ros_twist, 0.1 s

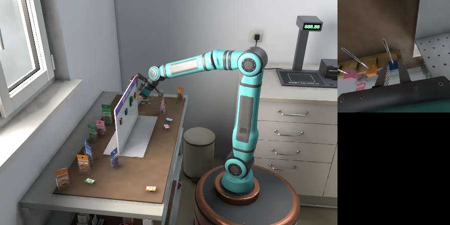R 679 -128 889, 55 6 -83, -10 99 0, 21. Camera 76 1535 1768, 21 -85 -48, -97 -24 -1

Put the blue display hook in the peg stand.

twist: {linear: {x: 0.001, y: 0.002, z: 0.078}, angular: {x: 0.00, y: 0.00, z: 0.00}}
gripper: {position: 0.000}
